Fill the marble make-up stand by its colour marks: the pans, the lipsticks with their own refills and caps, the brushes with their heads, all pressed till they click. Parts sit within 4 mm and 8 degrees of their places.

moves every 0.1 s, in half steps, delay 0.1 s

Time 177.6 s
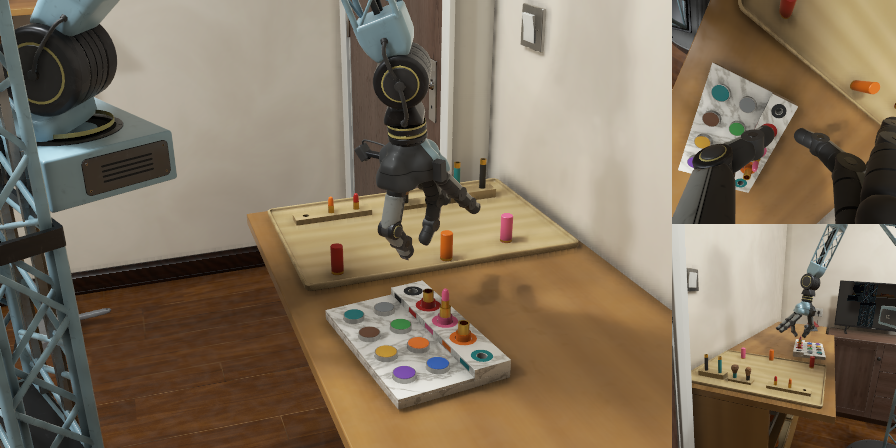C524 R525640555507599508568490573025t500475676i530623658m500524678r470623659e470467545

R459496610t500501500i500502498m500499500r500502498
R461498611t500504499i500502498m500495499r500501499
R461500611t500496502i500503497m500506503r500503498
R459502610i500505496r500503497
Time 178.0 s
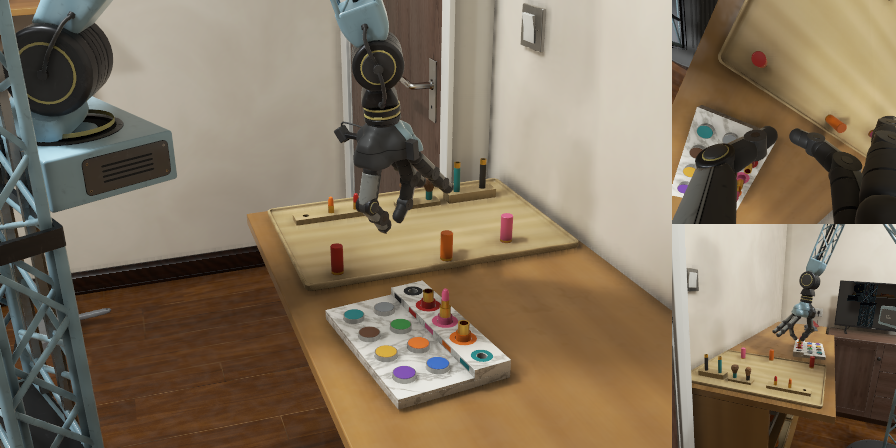C524 R517639578507599508568490573015t500479675i530620661m500517676r470622659e467464561

R461502608m500505502r500502498
R459504610i500505496
R459506610501498498500t500499500i500504496
R459508610i500502498
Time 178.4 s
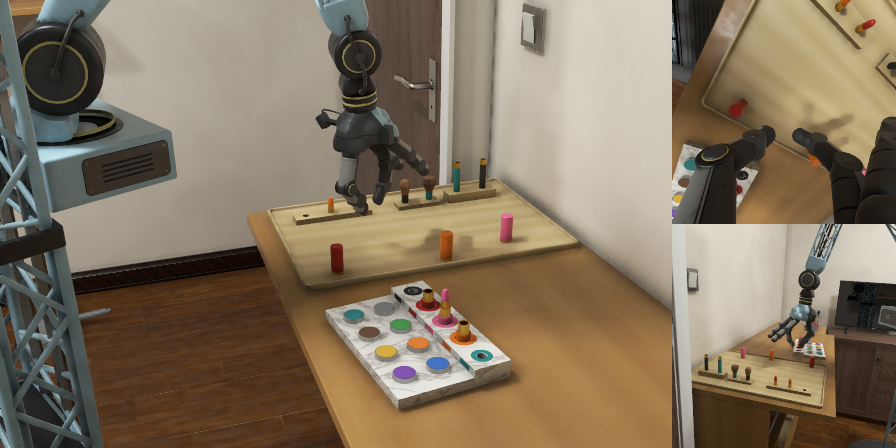C524 R508640600507599508568490573022t500476676i530623658m500522678r470625657e464463577

R459508610
R459512610
R462514610
R461518608
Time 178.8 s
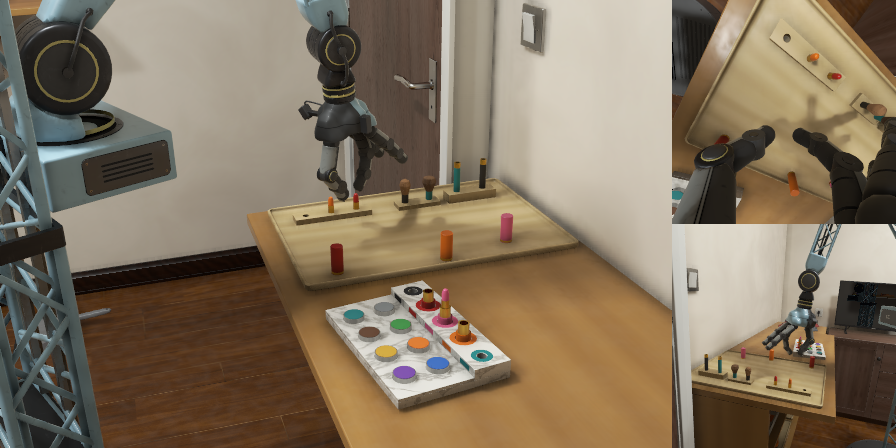C524 R500642622507599508567489573023t500476676i530625657m500522678r470625657e460464594

R461520604
R465524592
R473526576
R481528553
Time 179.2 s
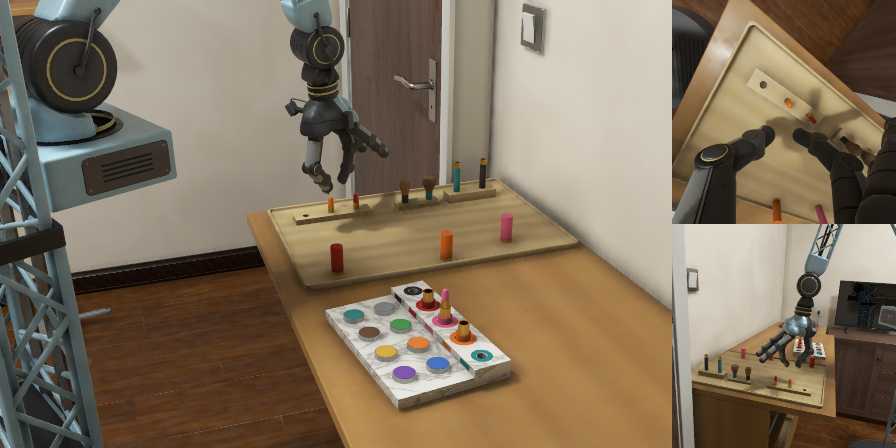C524 R493646642507599508567489573023t500476676i530625657m500522678r470625657e455469612

R489524531
R494518513
R498510503
hold
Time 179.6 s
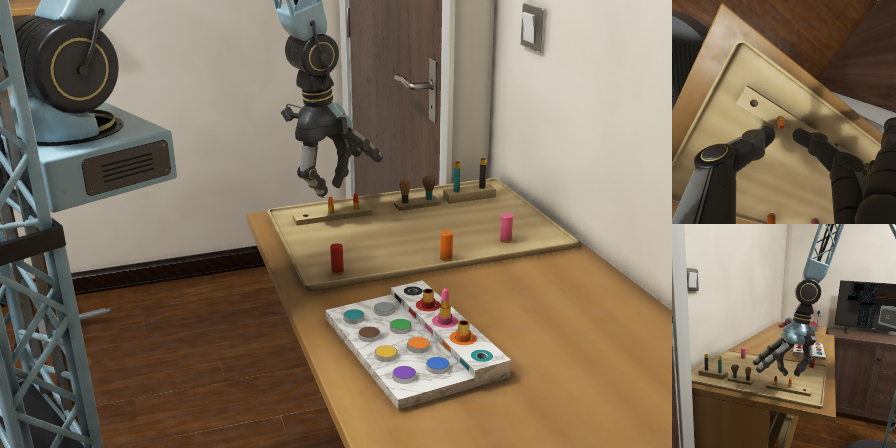C524 R490651648507599508567489573023t500476676i530625657m500522678r470625657e454473619

hold
hold
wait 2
R500508500
R500518500502500501500
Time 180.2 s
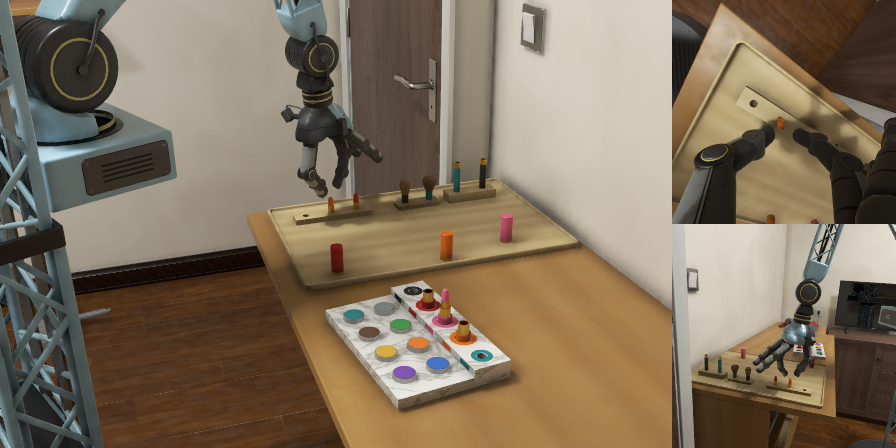C524 R490651648507599508567489573023t500476676i530625657m500522678r470625657e455473619

R500536500
R501546498t500502500m500498500
R500540500t500505500m500495500
R500526500t500505500m500495500
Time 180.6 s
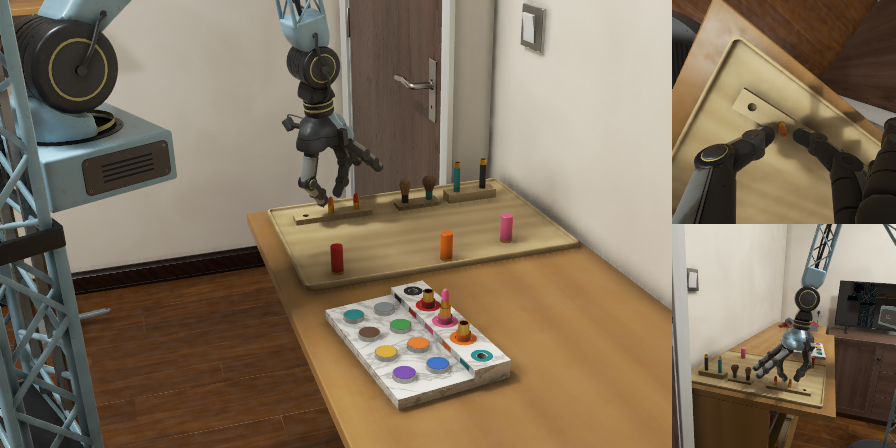C524 R491657648507599508567489573023t500476676i530625657m500522678r470625657e460478620

R500512500t500505500m500495500
Rt500505500m500495500
R500500500t500505500m500495500
Rt500502500m500495500
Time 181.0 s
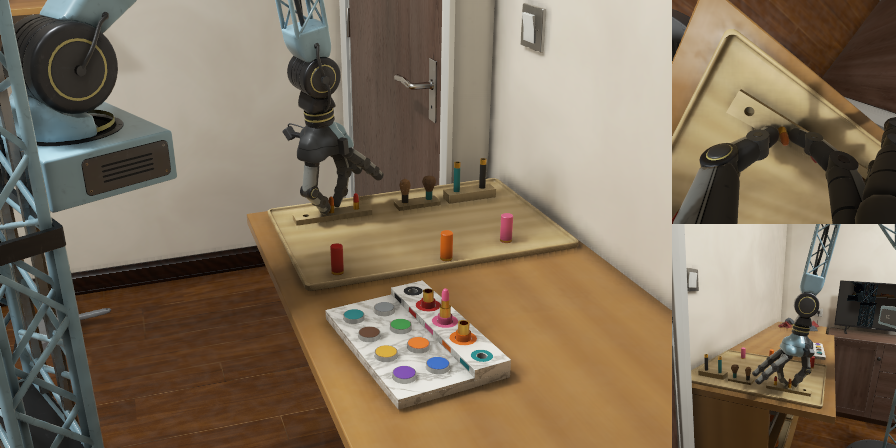C524 R491661648507599509567489573011t500482676i530625657m500516678r470625657e463481622

Rt500512495i500497503m500481492r500497503
Rt500524487i500493506m500464478r500493506
R500498500t500534480i500493506m500452466r500493506
R500492500i500492506m500453467r500492506
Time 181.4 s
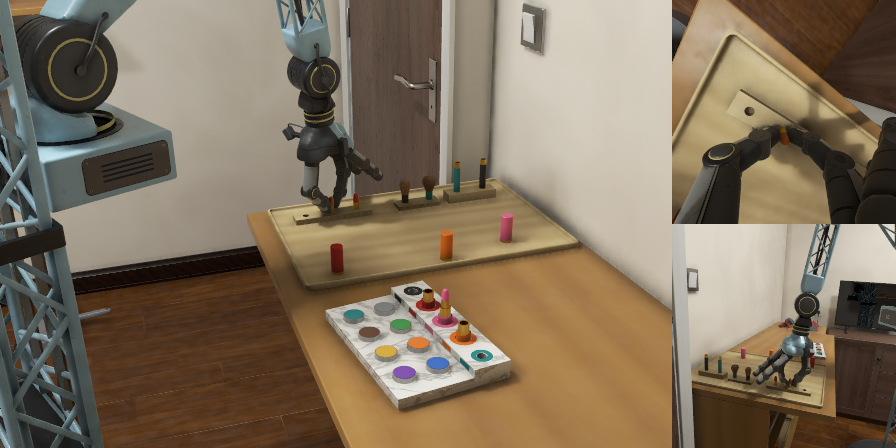C524 R491661648507599509567489573006t500484676i530622659m500513678r470622659e463481621

R500480500i500492506m500452467r500492506
R501462498i500492506r500492506
R503446492t500532482i500492505r500492505
R511436469i500492505r500492505
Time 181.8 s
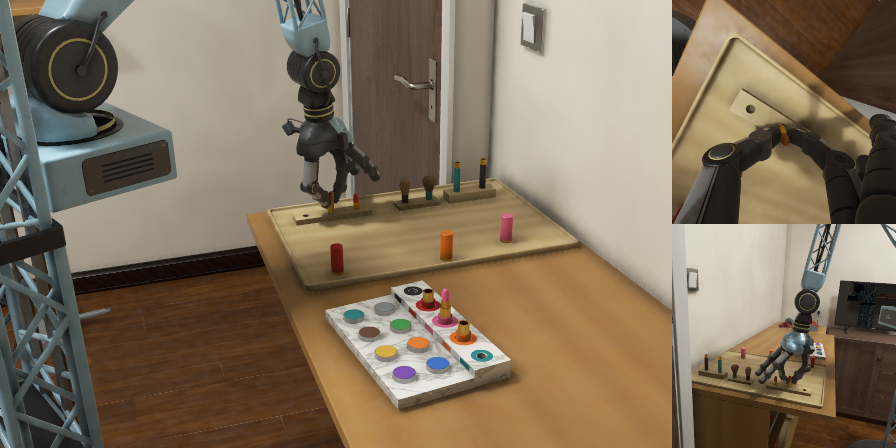C524 R491657648507599509567489573005t500485675i530612667m500513678r470612667e460478620

R521438440i500492505r500493504
R532448413500502500500i500492505r500492504e493458428
R537460402e504466426
R538470398r500494503e513474420
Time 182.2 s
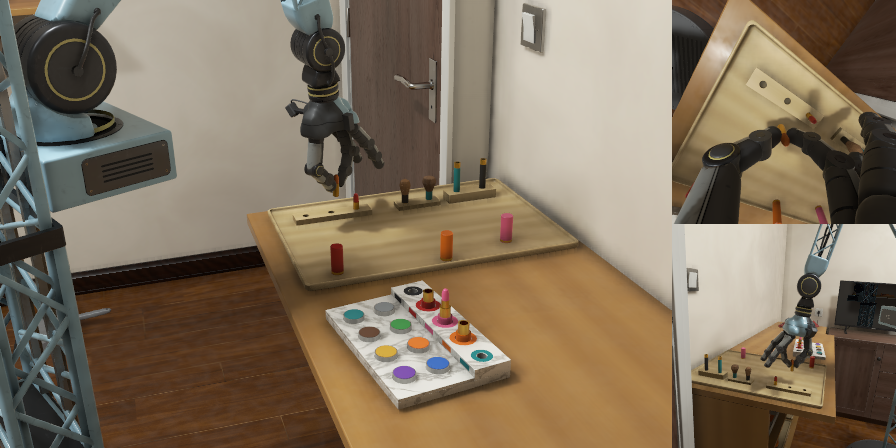C524 R495645637508599509567488573005t500485675i530603673m500513678r470603673e456468608

R539474396r500494503e517480417
R539480392e516484419
R538482393e515488421
R540486394e515490421
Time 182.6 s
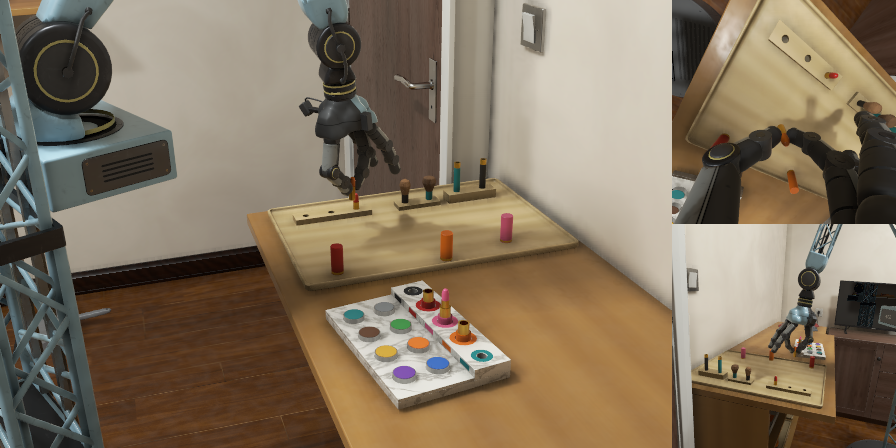C524 R502639616507599509567488573005t500485675i530600675m500513678r470596676e459463591

R541486393e514492422
R541488393497502501500e513496424
R538490393e510498427
R538492393e509500429
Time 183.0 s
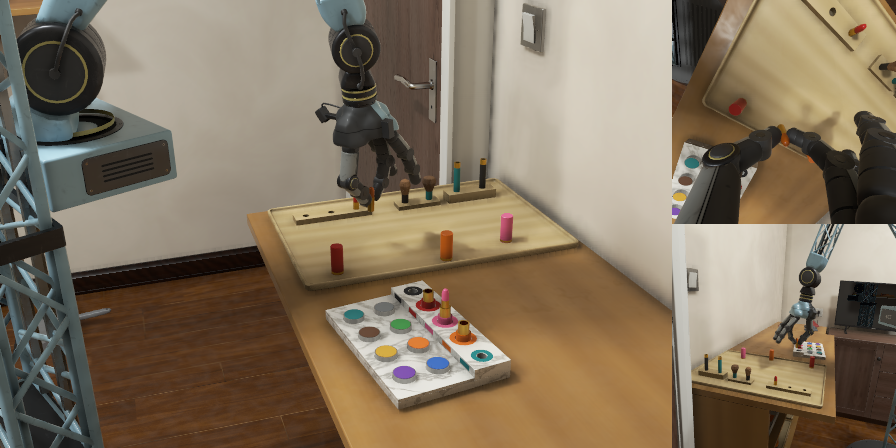C524 R511636595507599509568489573005t500485675i530600675m500513678r470595676e462461574

R539492392e509502429
R539494392e510506432
R541496393e509508433
R538498393e509510436
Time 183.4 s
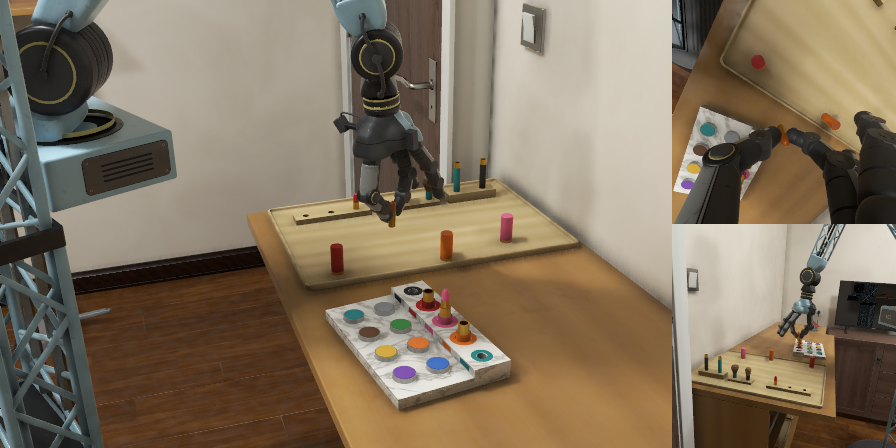C524 R519635573507599508568489573005t500485675i530600675m500513678r470595676e464462559

R539498392498502499500e509512436
R538500393e510514439
R538502393e511518440
R538504393e513522441
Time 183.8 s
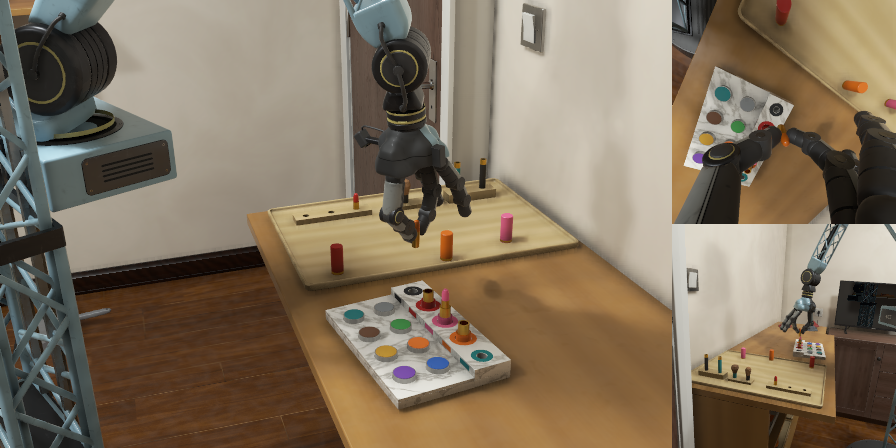C524 R527634551507599508569489572005t500485675i530600675m500513678r470595676e466464546

R541506393e513524441
R538512393e516530441
R537516399e519532443
R530526416e522534450
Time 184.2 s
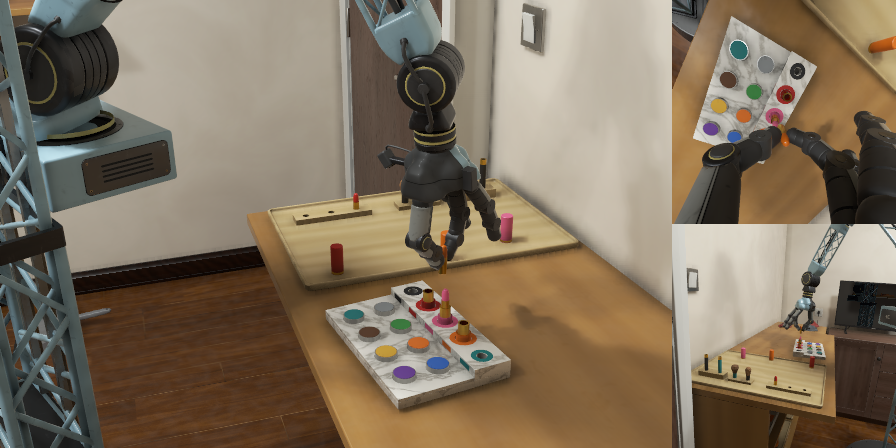C524 R535636529507599508568489572005t500485675i530600675m500513678r470595676e469470533

R524534436e525536459
R514536466e524532475
R505532489e519522489
R499522502e512514496
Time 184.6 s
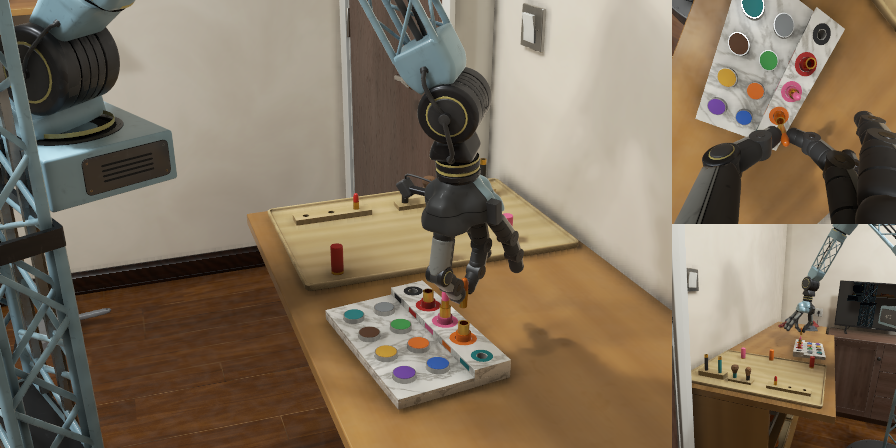C524 R540642516507599508569489572005t500485675i530599675m500513678r470595676e474477524

R499512502e506508499
Re502502501
hold
hold
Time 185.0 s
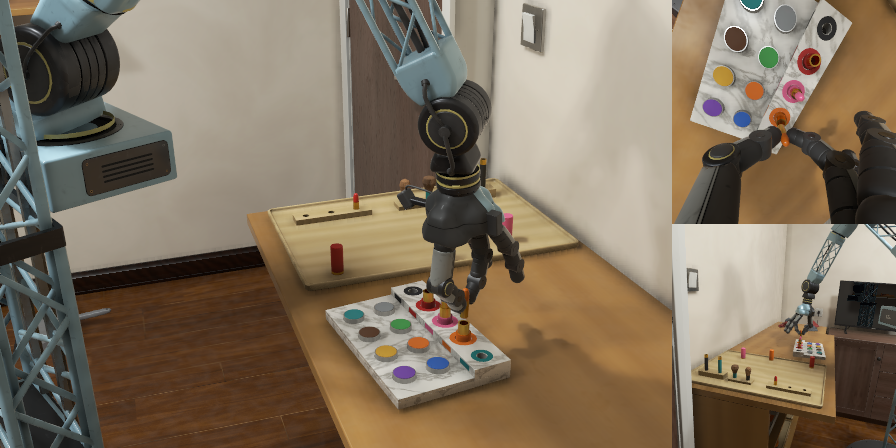C524 R540645516507599508569489572005t500485675i530599675m500513678r470595676e476479523

hold
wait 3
R499508502505500496500
R497514501509500494500
R497516498
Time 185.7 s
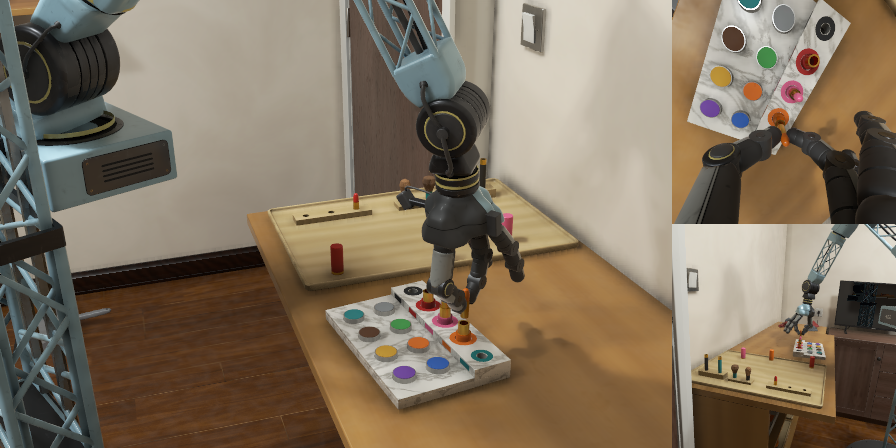C524 R540646516509599510568487572005t500485675i530599675m500513678r470595676e475479522

R498514499
R501514506
R499514502
hold
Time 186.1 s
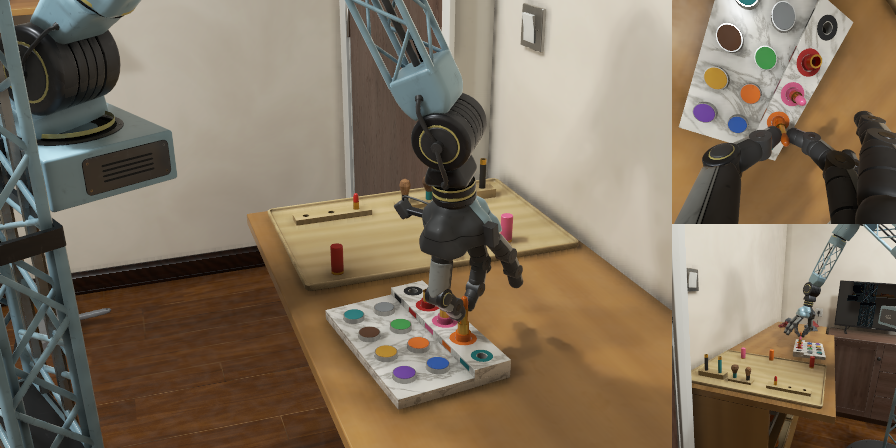C524 R540649516510599512568485571005t500485675i530599675m500513678r470595676e475481518

R500502500
hold
R500500500
hold
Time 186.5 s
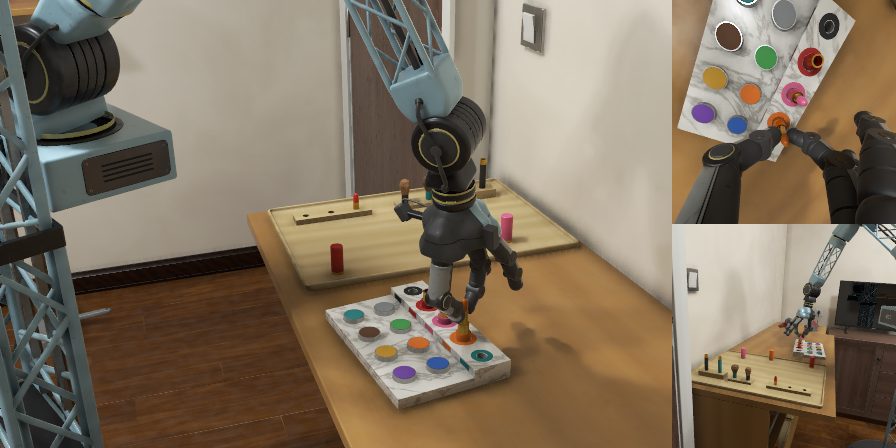C524 R540650516510599512568484571005t500485675i530599675m500513678r470595676e476482517

R500506500m500452466
R500514500
R498520499501500498500
R497524501
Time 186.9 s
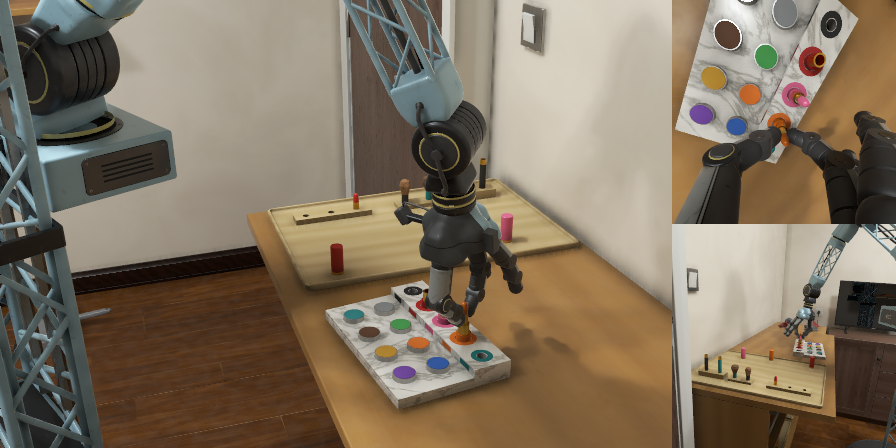C524 R540652516510599512568484571005t500485675i530599675m500513678r470595676e477483517

R497526501
R497532501503502499500
R499532502
R498530503502500501500
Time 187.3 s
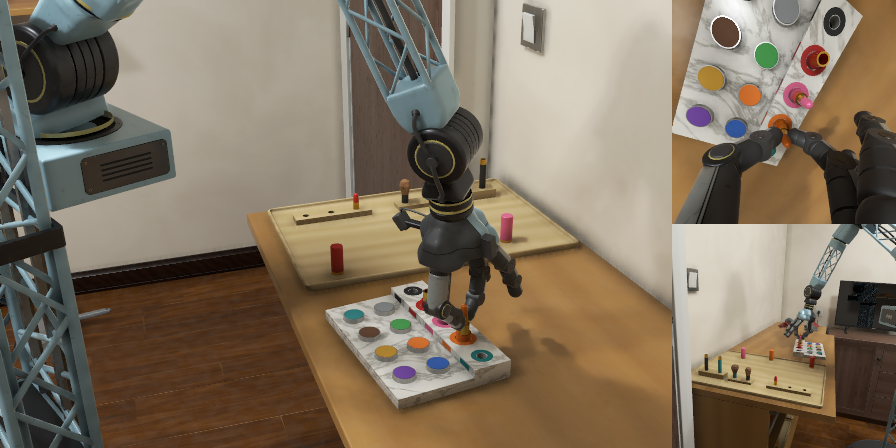C524 R540653515512598513568482571004t500487673i530599675m500515677r470595676e477484515

hold
R499528504
R501526503t500522489m500460478
R502518504499500502500t500508497m500485495
R502508504498500503500t500499500m500499500
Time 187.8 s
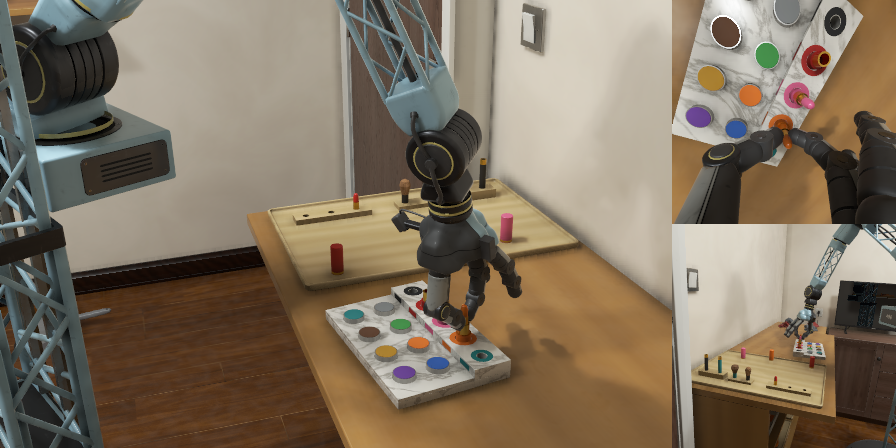C524 R540653515512598513568482571004t500488673i530599675m500515677r470595676e477484514

R502502504m500499500
R502500504t500499500m500499500
R501498503m500500499
Rt500498500m500502499
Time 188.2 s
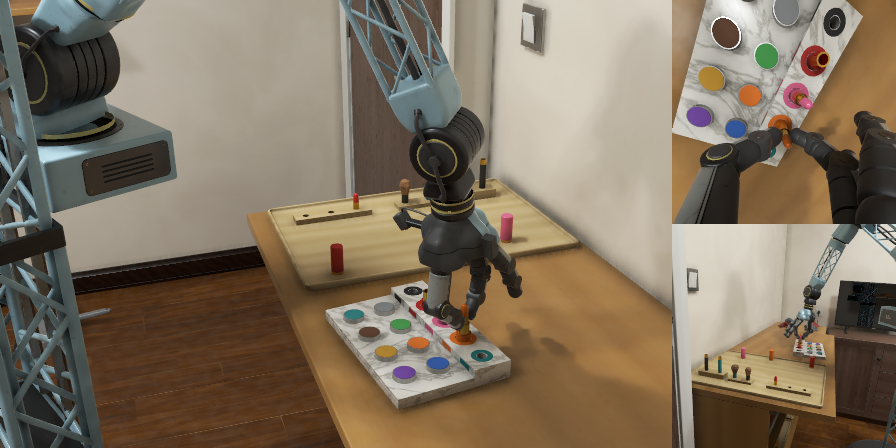C524 R540653516511599512568484571009t500485673i530599675m500517678r470595676e477484516

Rt500491501i500508495m500507499r500510495
Rt500484502i500514491m500511500r500517491
Rt500486502i500519487m500508501r500519489
Rt500492502i500515489r500516489
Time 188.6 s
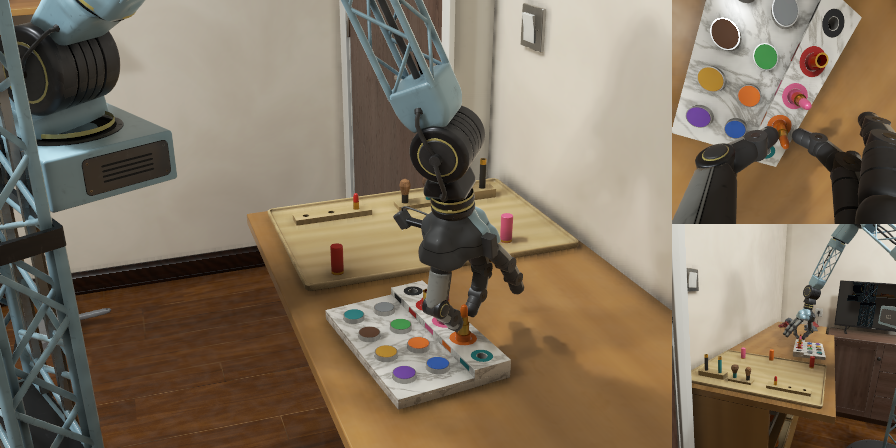C524 R540653516511599512568484571022t500478674i530606671m500523677r470604672e477484516

Ri500511491r500512491
R500496500i500507494r500509492
R500488500r500506495
R500472500r500503497
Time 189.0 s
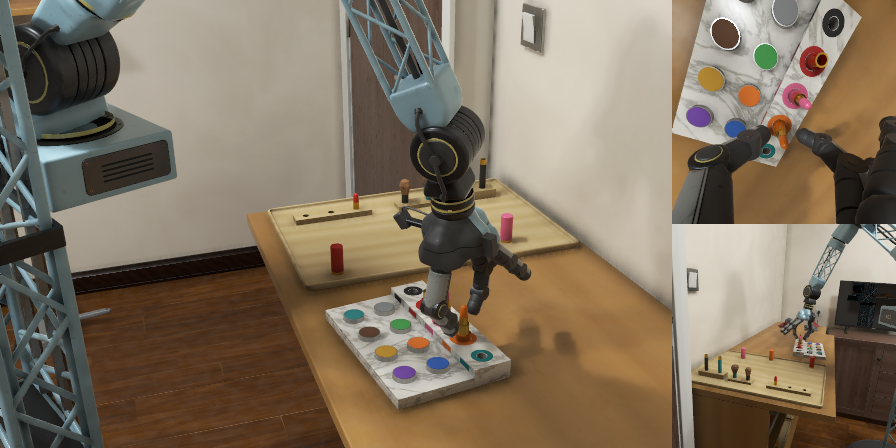C524 R540653516511599512568484571034t500470676i530622659m500527678r470622660e477484516

R499452504r500505496
R494442523r500503497
R485446558499498502500r500502498
R477458588t500503500m500497500
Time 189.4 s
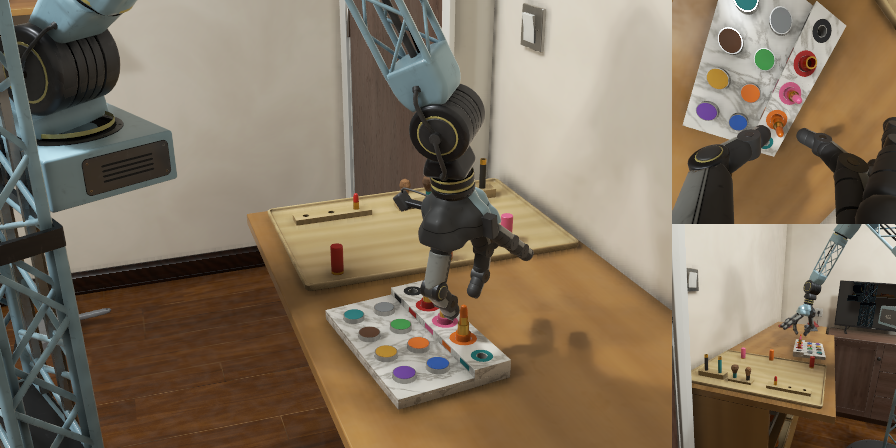C524 R540644518511599512568484571034t500470676i530624657m500527678r470624658e473478519

R473470607499496502500t500505500m500495500
R470480612t500505500m500495500
R470486615t500503499m500495499r500499500
R470490615499496502500t500510497i500495504m500485495r500495504
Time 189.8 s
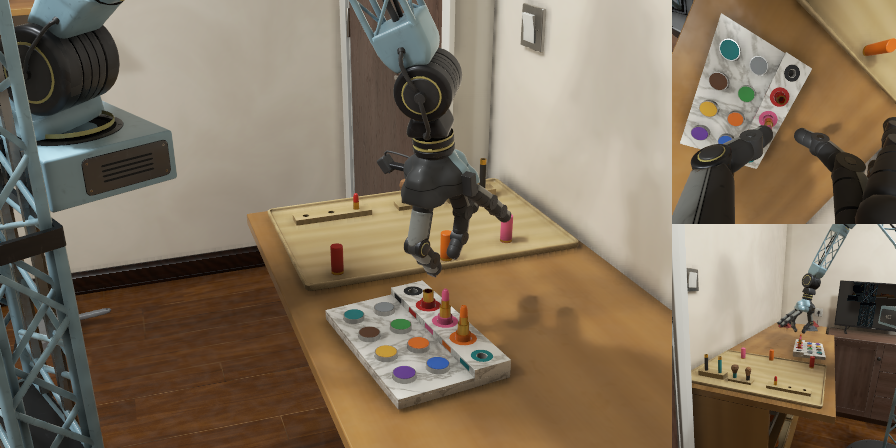C524 R534637537510599511567485573027t500474676i530624657m500523678r470625657e469469533

R470492615t500501500i500501500m500498500r500501500
R470494615t500506499i500497502m500492498r500498502
R470496615502498501500t500497502i500503498m500507503r500503498
R469498614502496501500m500506502
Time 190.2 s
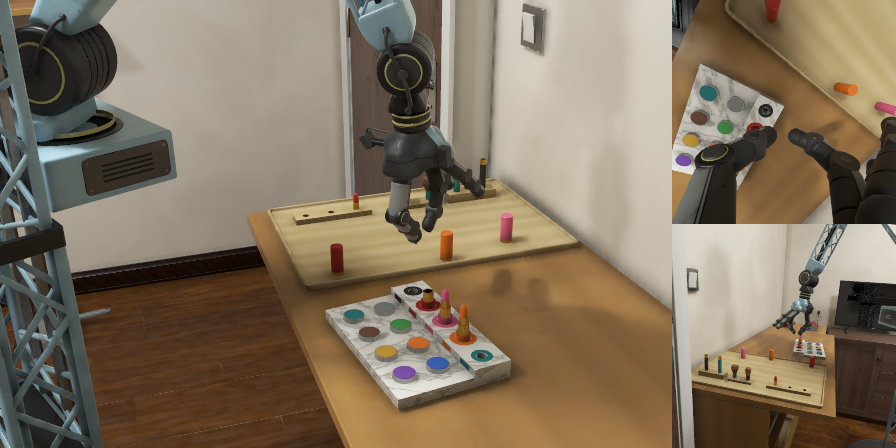C524 R528636560509599511566486574014t500478675i530622659m500516676r470623658e468465548

R470500615500496500500t500497501
R470502615499496502500
R469504617499496502500
R470504615
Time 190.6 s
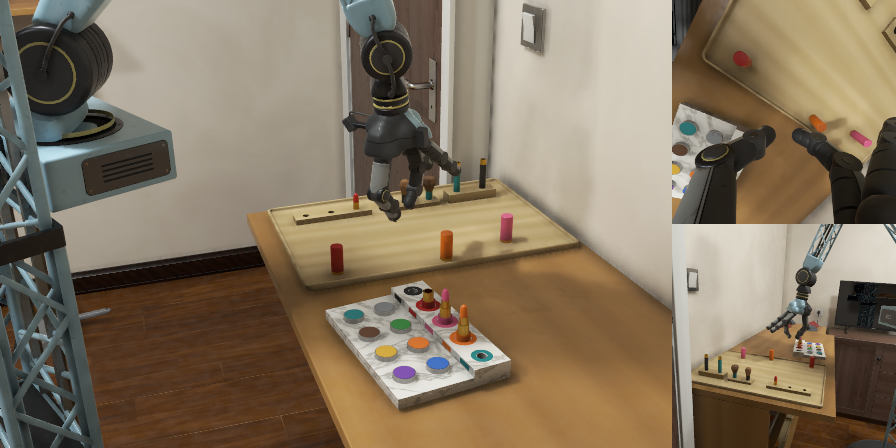C524 R522636584508599511564487575022t500476676i530624657m500521678r470625657e466464563

R469506614500496500500
R470508615e490506587
R469512614500496500500e488510589
R470514615499496502500
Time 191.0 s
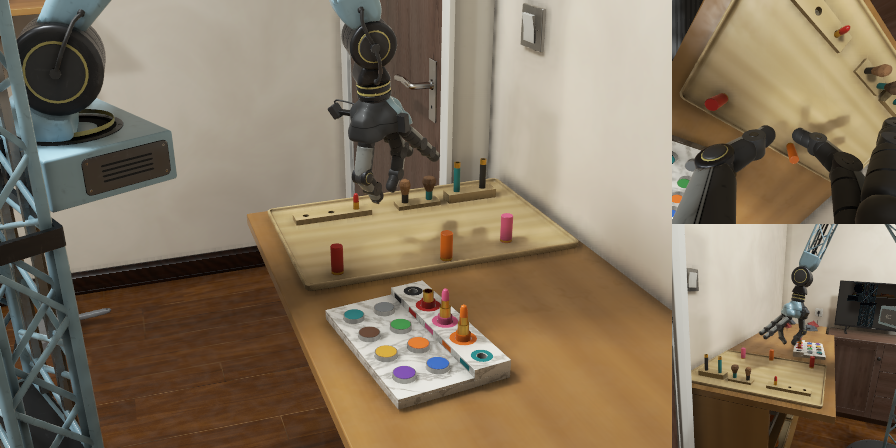C524 R516637607508599510563487577022t500476676i530624658m500521678r470625657e464464581

R470516612
R472518614500496500500
R468524611
R473528605500496500500
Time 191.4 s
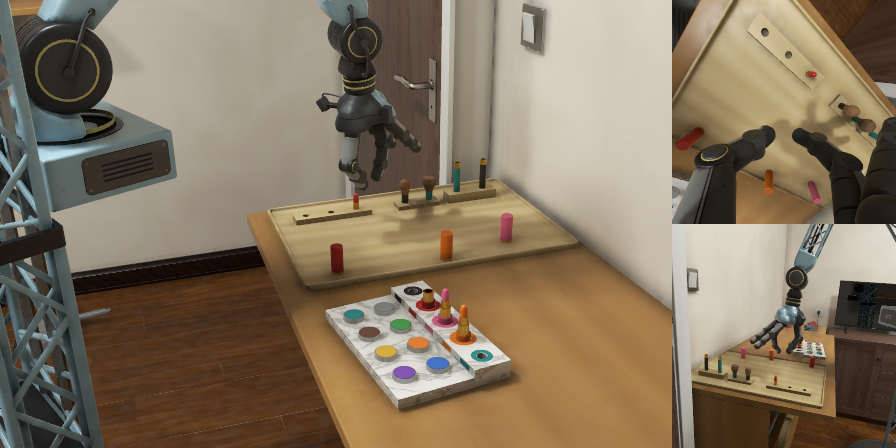C524 R510640630507599509561488578022t500476676i530624658m500521678r470625657e461467599

R477534588
R483536568
R488534543
R494526523
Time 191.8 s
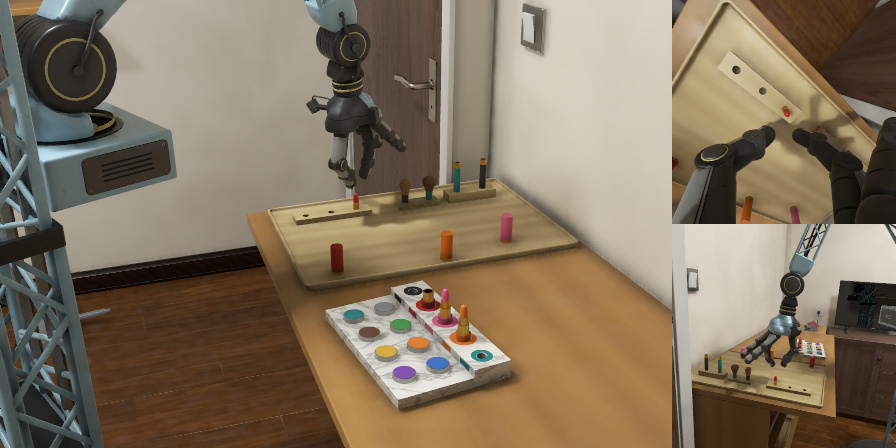C524 R504647648506599509560489579022t500476676i530624658m500521678r470625657e460473614

R498516506
R500506500
hold
hold
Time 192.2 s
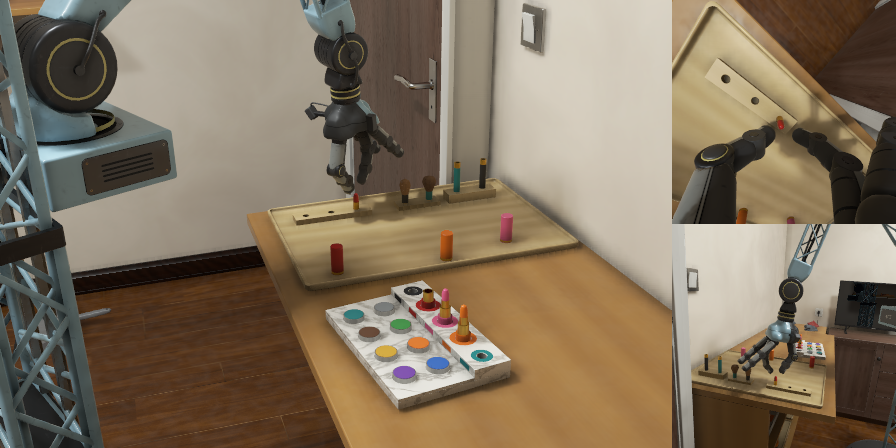C524 R504651651507599509560489579022t500476676i530624658m500521678r470625657e461476617

hold
R500500500
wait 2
R500506500500498500500
R500512500
R500522500499498502500
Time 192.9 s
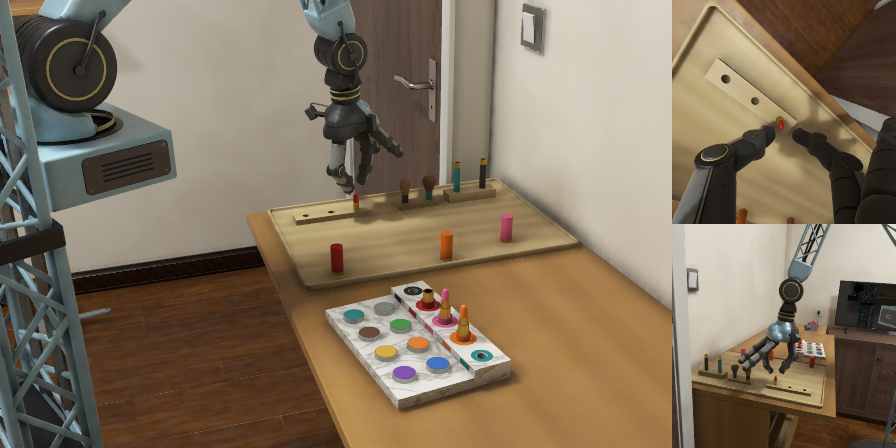C524 R504651651507599509559488580022t500476676i530624658m500521678r470625657e462477617

R500530500
R500536500
R500536500t500502500m500498500
R500528500t500505500m500495500
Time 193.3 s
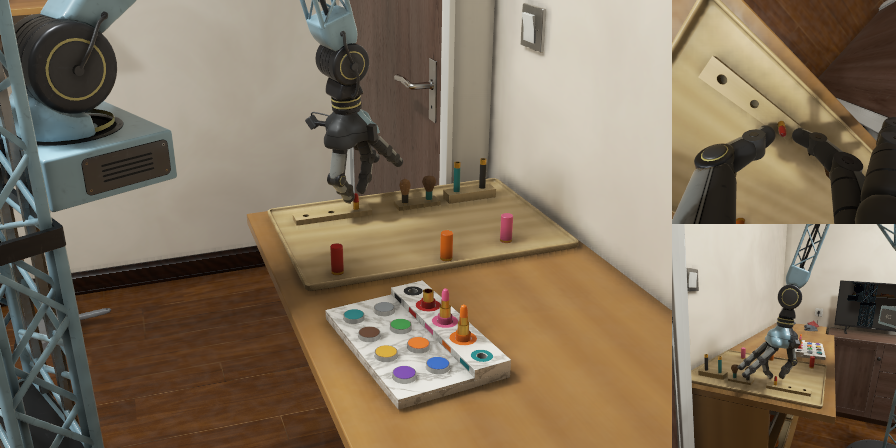C524 R504657651506599509559490580022t500476676i530624658m500521678r470625657e465481619

R500516500m500495500
R500506500t500505500m500495500
R500502500t500505500m500495500
Rt500505500m500495500
